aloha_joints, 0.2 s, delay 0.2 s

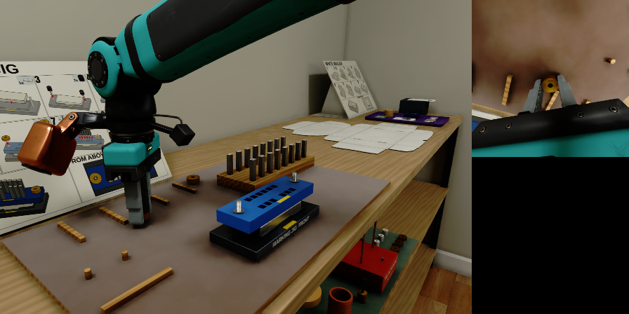R joints 1 6 102 0 72 -35, 706 -7 29, 0 0 -100, -56 83 0, 27. Camera 288 272 258, 60 -75 -28, -79 -62 -1
[0.010, 0.102, 1.774, 0.000, 1.262, -0.604, 0.25]

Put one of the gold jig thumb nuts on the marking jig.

[0.015, 0.053, 1.678, 0.000, 1.404, -1.231, 0.00]
